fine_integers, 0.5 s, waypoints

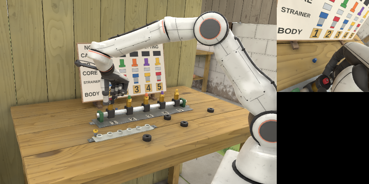R 711 -32 87, 0 -3 -100, 18 -98 3, 14, tips 21 41 154, 25 90 156, 9 64 89, -15 61 80, -31 59 72. Base. Camera 77 825 467, 48 -83 -29, -86 -51 5
71130,-3165,8699,30950,2848,-26,1423,2107,4149,15405,2460,9002,15633,915,6403,8900,-1476,6081,7959,-3120,5933,7220,0,0,0

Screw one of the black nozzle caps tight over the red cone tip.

71070,-3065,8696,31066,1676,-106,1,2853,6117,14616,2764,7187,14821,918,6315,8969,-1512,6127,7914,-3045,5913,7265,-8,-6,0
